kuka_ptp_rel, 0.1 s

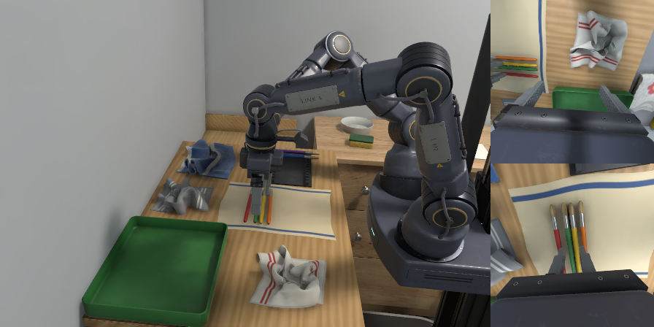R joints -12 51 23 84 -40 64 -37, 498 -5 56, 0 0 -100, -100 3 0, 27. L joints -7 24 -1 88 -21 72 13, 485 224 174, 0 0 -100, 0 100 0, 110. Torso joints 485. Base. Camera 418 1105 706, 10 -88 -46, -99 -13 2

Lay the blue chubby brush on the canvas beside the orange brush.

R: PTP_REL {A1 1.46, A2 -1.40, A3 0.42, A4 1.95, A5 -0.50, A6 -0.66, A7 3.24}
L: PTP_REL {A1 0.03, A2 0.04, A3 -0.01, A4 0.08, A5 -0.01, A6 -0.13, A7 0.00}
